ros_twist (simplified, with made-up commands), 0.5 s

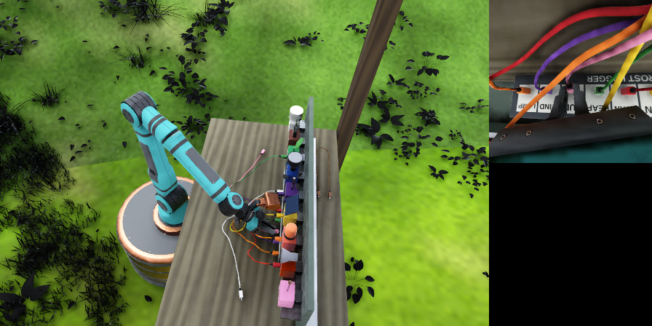R 629 -187 865, 82 -2 -57, -11 97 -20, 13. Base. Camera 662 -924 2198, -14 62 -77, 97 23 2

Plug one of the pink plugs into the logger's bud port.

twist: {linear: {x: 0.014, y: 0.004, z: 0.008}, angular: {x: 0.00, y: -0.04, z: 0.00}}
gripper: {position: 0.000}
cmd_vel: {linear: {x: 0.000, y: 0.000}, angular: {z: 0.000}}
